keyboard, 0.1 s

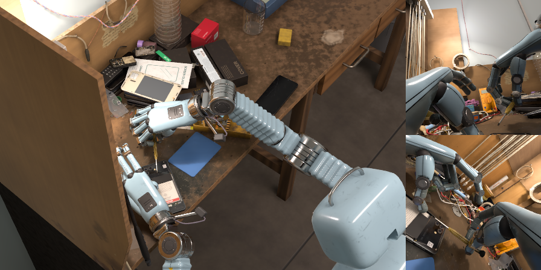R -125 1322 1009, -12 97 20, -98 -9 -16, 2, tips 16 79 126, 25 98 127, 6 98 126, -12 130 122, -27 133 106. L -160 1323 918, -10 60 80, 60 68 -43, 108, tips 15 -31 126, 25 -155 128, 6 -155 127, -9 -63 72, -21 -61 62. Camera 2145, 0 79 61, 100 0 0

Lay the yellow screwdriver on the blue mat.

R> r5 i3 q2 j2 x2 L> w1
